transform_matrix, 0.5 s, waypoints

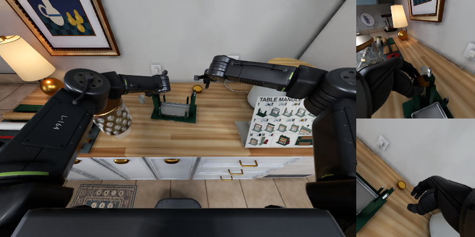R 649 -147 278, 17 -6 -98, 98 -4 17, 20, tips 13 23 105, 20 56 105, 5 56 106, -9 34 55, -18 33 50. L 707 150 185, 56 -8 -83, -14 -99 1, 22, tips 13 -22 104, 19 -56 105, 5 -57 105, -9 -36 47, -18 -35 43. Base. Head 0 52. Camera 132 -1 657, 61 0 -79, 0 -100 0
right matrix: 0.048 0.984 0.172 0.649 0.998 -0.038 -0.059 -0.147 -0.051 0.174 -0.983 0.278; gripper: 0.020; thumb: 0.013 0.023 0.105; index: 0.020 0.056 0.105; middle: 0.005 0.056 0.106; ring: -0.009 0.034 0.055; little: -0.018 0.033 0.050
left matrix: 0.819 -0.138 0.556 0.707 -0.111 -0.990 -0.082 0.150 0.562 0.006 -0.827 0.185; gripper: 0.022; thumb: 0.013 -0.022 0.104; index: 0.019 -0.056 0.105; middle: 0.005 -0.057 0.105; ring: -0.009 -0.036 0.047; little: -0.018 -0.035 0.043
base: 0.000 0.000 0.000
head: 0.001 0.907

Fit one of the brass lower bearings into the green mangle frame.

right matrix: 0.048 0.984 0.172 0.649 0.998 -0.038 -0.058 -0.147 -0.051 0.175 -0.983 0.279; index: 0.020 0.057 0.105
left matrix: 0.715 -0.139 0.686 0.706 -0.093 -0.990 -0.104 0.151 0.693 0.010 -0.721 0.148; gripper: 0.007; thumb: 0.014 -0.036 0.100; index: 0.019 -0.049 0.103; middle: 0.005 -0.050 0.102; ring: -0.009 -0.036 0.046
